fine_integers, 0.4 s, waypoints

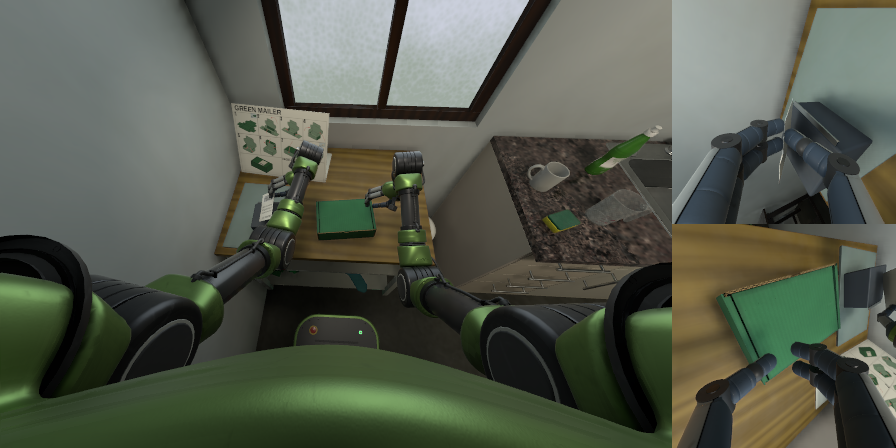R 574 -114 141, 6 57 -82, 8 81 57, 16, tips 0 -17 145, 12 16 146, -12 16 146. L 600 271 143, -25 85 -47, 14 -45 -88, 0, tips 0 8 146, 12 -8 147, -12 -7 147. Base. Camera 99 3 864, 46 2 -89, 4 -100 0
57360,-11392,14070,1384,29642,9366,1557,0,-1679,14511,1152,1592,14628,-1152,1584,14635,59972,27054,14316,-20431,-3026,1766,0,0,824,14587,1152,-761,14654,-1151,-668,14660,0,0,0

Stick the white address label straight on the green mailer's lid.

57358,-11370,14043,1386,29642,9362,1543,0,-1728,14516,1151,1593,14603,-1151,1618,14641,58126,24539,19184,-21342,-1214,-477,0,0,567,14469,1152,-593,14593,-1151,-544,14612,0,4,3
